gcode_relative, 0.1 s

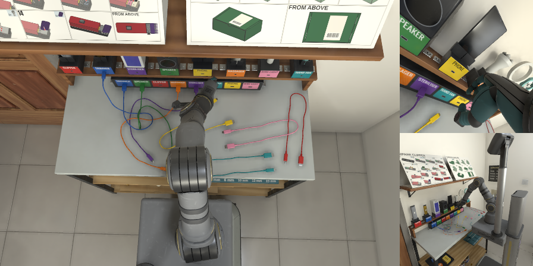R 548 -28 132, 26 -12 -96, 87 -41 28, 14, tips 14 21 90, 14 58 91, 5 36 62. Base. Camera 86 -4 1145, 29 1 -96, 2 -100 0

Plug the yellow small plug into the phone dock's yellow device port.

G91 G1 X0.0 Y-0.9 Z-4.3 A-3.4 B1.1 C4.3 S14.2
